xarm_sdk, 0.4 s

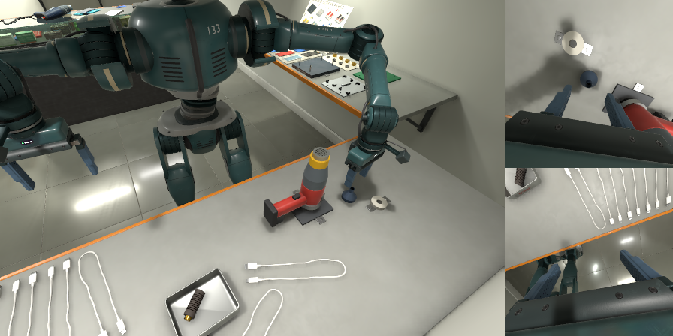R 332 -347 268, 0 0 -100, 0 -100 0, 110. L 449 373 94, -1 1 -100, 26 -97 -1, 62. Base. Camera 824 -105 642, -67 26 -69, 37 93 -1
right.set_servo_cartesian([332.4, -347.1, 268.0, 180.0, 0.0, 0.0])
right.set_gripper_position(850)
left.set_servo_cartesian([448.8, 372.6, 94.5, -179.5, 0.6, 15.1])
left.set_gripper_position(481)
base.move(0.0, 0.0, 0.0)

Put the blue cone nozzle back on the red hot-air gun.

right.set_servo_cartesian([332.3, -347.3, 267.9, 180.0, 0.0, 0.0])
left.set_servo_cartesian([448.7, 373.5, 68.8, -179.5, 0.4, 15.1])
base.move(0.0, 0.1, 0.0)
